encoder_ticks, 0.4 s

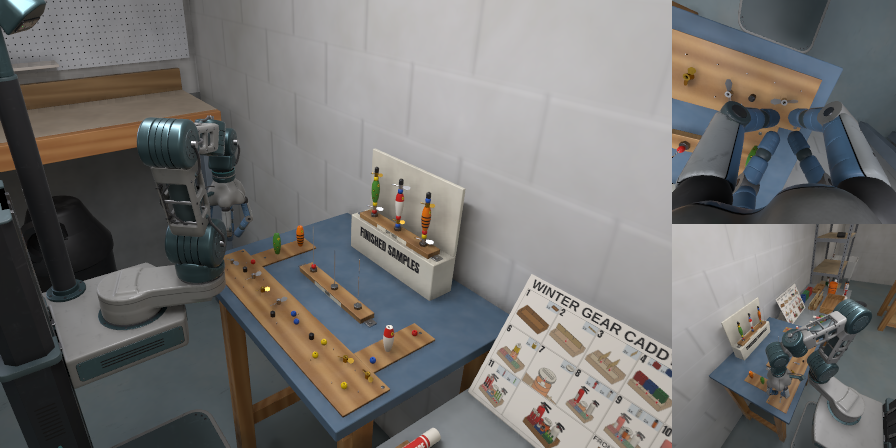R joints 21 -69 -21 136 0 65 -16, 358 99 108, 0 0 -100, 44 90 0, 21, tips 0 -20 157, 21 0 157, 0 20 157, -21 0 157. Torso joints 550. Base. Camera -91 -1057 784, 50 72 -47, 82 -57 1
2291,1259,1807,3598,2049,2785,1871,21,0,-20,157,21,0,157,0,20,157,-21,0,157,550,0,0,2048

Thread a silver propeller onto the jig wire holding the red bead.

2379,1149,1927,3623,2050,2643,1854,21,0,-21,157,21,0,157,0,20,157,-21,0,157,550,0,0,2048
